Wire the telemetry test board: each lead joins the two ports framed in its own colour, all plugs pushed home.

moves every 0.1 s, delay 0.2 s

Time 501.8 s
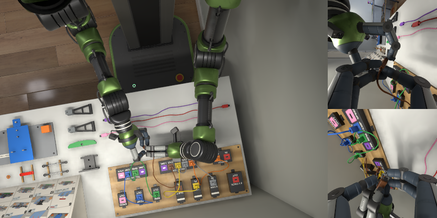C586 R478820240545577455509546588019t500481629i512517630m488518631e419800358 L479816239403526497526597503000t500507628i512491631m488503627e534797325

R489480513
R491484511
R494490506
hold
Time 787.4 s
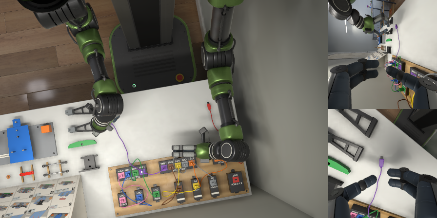C586 R441835267503600501568497574021t500480630i512518631m488519631e421797358 L503809239403525498525597496014t500516630i512485630m488485630e541794325

hold
hold
R500508502500505500500
R500517502500511500500
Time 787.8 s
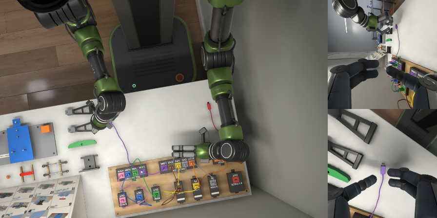C586 R439838268500600500570500572021t500480630i512518631m488519631e419797360 L503809239403525498525597496014t500516630i512485630m488485630e541794325

R500523503500512500500
R500522502500509500500
R500518502500505500500
R500514501
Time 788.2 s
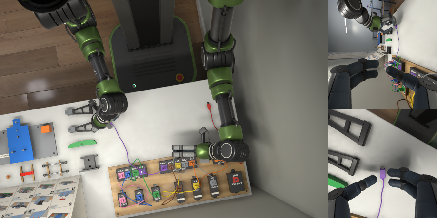C586 R439844268500600500577500564021t500480630i512518631m488519631e419797359 L503809239403525498525597496014t500516630i512485630m488485630e541794325

R500509501
hold
hold
Rt500503501i500496500m500496500
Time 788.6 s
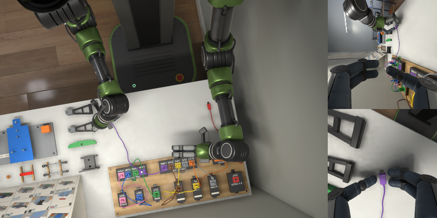C586 R439848268500600500579500562021t500481629i512518631m488519631e419797359 L503809239403525498525597496014t500516630i512485630m488485630e541794325

R500502501t500504501i500495500m500495500
Ri500495500
Rt500504501i500495500m500495500
Rt500504501i500495500m500495500
Rt500501501i500495500m500495500
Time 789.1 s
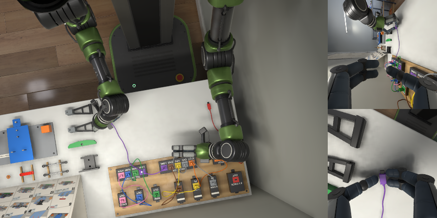C586 R439848268500600499579501562013t500484628i512514631m488515631e419797359 L503809239403525498525597496014t500516630i512485630m488485630e541794325

R500502502i500499499m500499499
Rt500502499i500498498m500499498
Rt500504498i500497498m500498498
Rt500504498i500497498m500497498
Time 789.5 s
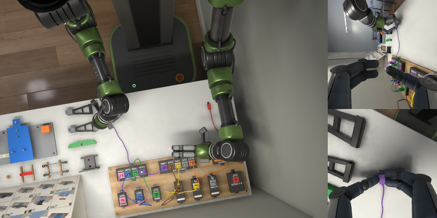C586 R439848268500600500579501562009t500486629i512511631m488512631e419797359 L503809239403525498525597496014t500516630i512485630m488485630e541794325

Rt500504498i500496498
hold
hold
Rt500506497i500494497m500494497
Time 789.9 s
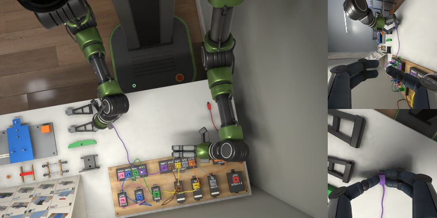C586 R439848268500600500579500562008t500486628i512512630m488512630e419797359 L503809239403525498525597496014t500516630i512485630m488485630e541794325

Rt500508496i500493497m500493497
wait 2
R500498502
R500496502
R500493501
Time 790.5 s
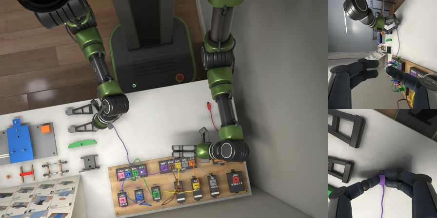C586 R439848268500600500579500562007t500487627i512511630m488511630e419797359 L503809239403525498525597496014t500516630i512485630m488485630e541794325

R499491501
R500490500
R500491501
hold
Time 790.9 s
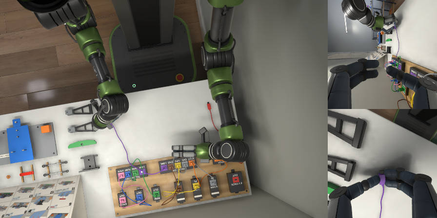C586 R439846269500600500578500562007t500487627i512512630m488512630e419797359 L503809239403525498525597496014t500516630i512485630m488485630e541794325

hold
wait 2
R500497501
R500494501
R500487500
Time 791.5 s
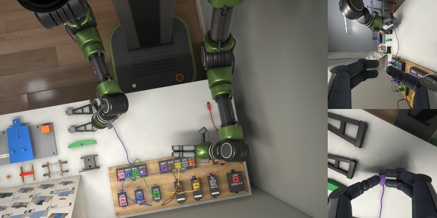C586 R439844269500600500578500562007t500487627i512512630m488512630e419797359 L503809239403525498525597496014t500516630i512485630m488485630e541794325

R502479499499499500500
R507470495495498498500
R514465492491495496500
R522463487486493495500
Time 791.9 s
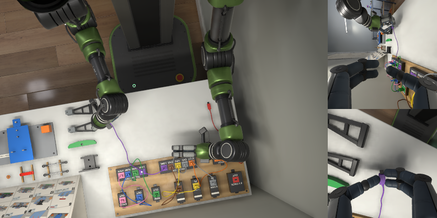C586 R439841268500600500578500562007t500487627i512512630m488512630e420797358 L503809239403525498525597496014t500516630i512485630m488485630e541794325

R527464484483492494500t500506497i500493496
R533469480481491493500
R537475477480490492500
R541482474479490492500
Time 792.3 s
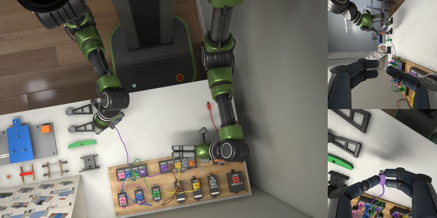C586 R446829264505599486574505567007t500487627i512512630m488512630e418797358 L503809239403525498525597496014t500516630i512485630m488485630e541794325

R542487473479490492500
R544490472479490492500 L497500501
R544491472479490492500 L491502501
R544491472479490492500 L478505501
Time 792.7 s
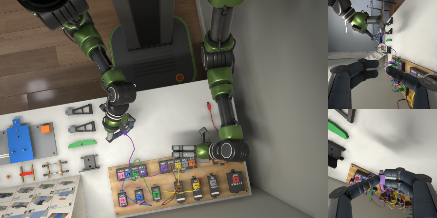C586 R459822255517592465567515573007t500487628i512512630m488511630e416797357 L503809239403525498525597496014t500516630i512485630m488485630e541794325

R541491474480490493500 L466509501
R533493480484492494500 L464509502
R523495486489494496500 L471507502
R512497493494497497500 L483504501
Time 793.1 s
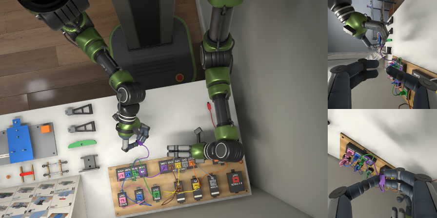C586 R474818245529580447560528575007t500487628i512512630m488511630e416798353 L498811239403525498525597496014t500516630i512485630m488485630e540794326

L493501501
hold
hold
hold
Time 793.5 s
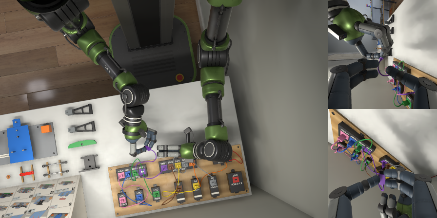C586 R480817241535573441558532575007t500487628i512511630m488511630e417798352 L490813239403525498525597496014t500516630i512485630m488485630e537794326

hold
L493501501502501501500
L485503501504502502500
L478504501506503502500
L476505501506503502500
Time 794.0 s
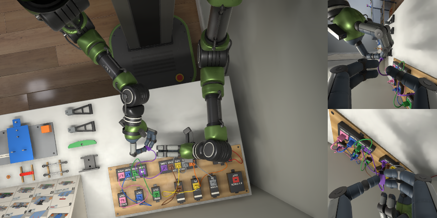C586 R480817241535573441558532575007t500487628i512511630m488511630e416798352 L489813239403525499525597497014t500516630i512485630m488485630e537794326

L478504502
L482504502502501501500
L489502502
hold
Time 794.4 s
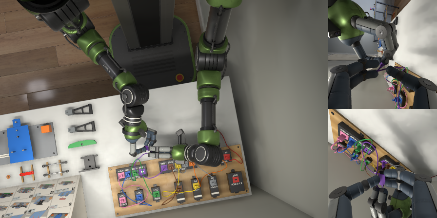C586 R480817241535573441558532575007t500487628i512512630m488511630e416798352 L481814239403523503523597502014t500516630i512485630m488485630e535793323

hold
Rt500506497i500492495 Lt500496500i500504500m500504500
Lt500495500i500505500m500505500
Lt500495500
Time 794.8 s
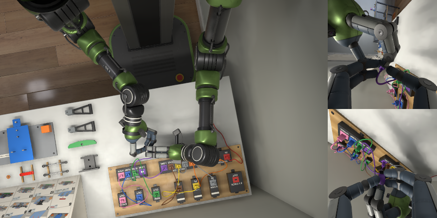C586 R480817241535573441558532575007t500487628i512511630m488511630e416798352 L479815239403522504522597502014t500516630i512485630m488485630e535793323

Lt500495500i500505500m500505500
Lt500499500i500505500m500505500
Li500505500m500505500
Lt500499499i500501500m500502500
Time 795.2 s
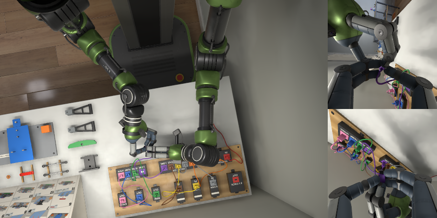C586 R480817241535573441558532575007t500487628i512511630m488511630e416798352 L479815239403522503522597502004t500511630i512490631m488490630e535793323

Lt500488492i500507495m500506496
Lt500479484i500514490m500512491
Lt500475476i500520485m500517486
Lt500477479i500521485m500513490
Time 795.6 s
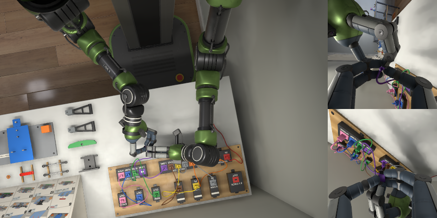C586 R480817241535573441558532575007t500487628i512511630m488511630e416798352 L479815239403522503522597502000t500509629i512491631m488496629e535793323

Lt500479482i500524483m500511492
Lm500510493
Lt500480484
Li500525482
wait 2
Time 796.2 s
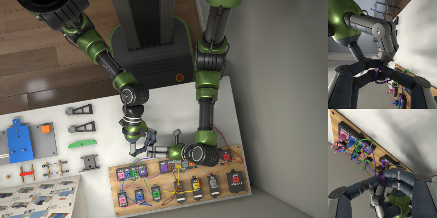C586 R480817241535573441558532575008t500486628i512511630m488511630e416798352 L479815239403522504522597502000t500506626i512490631m488502625e535793323

R500499501
hold
Lt500480485i500525481
hold
R500499501
Li500526480
hold
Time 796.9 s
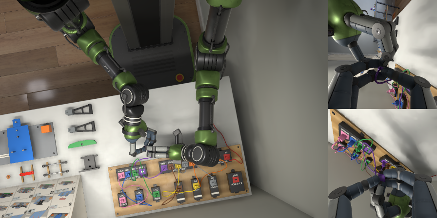C586 R480817241535573441558532575008t500486628i512511630m488511630e416798352 L479815239403522504522597502000t500506627i512489631m488502626e535793323

Lt500481485m500509493
Li500526479
R500501501t500504498i500496498m500497498 Li500526478
R501502500499499501500t500499500i500499500m500499500 Lt500482487i500526479
R500503499499496503500t500498500i500502500m500501500 Lt500485490i500523481m500506495
R499503499499490506500t500497500i500503500m500503500 Lt500487494i500521484m500504497
R497503499498485509500i500503500 Lt500487493i500522483m500505496
R496501500498481511500 Lt500488494i500521484m500504497
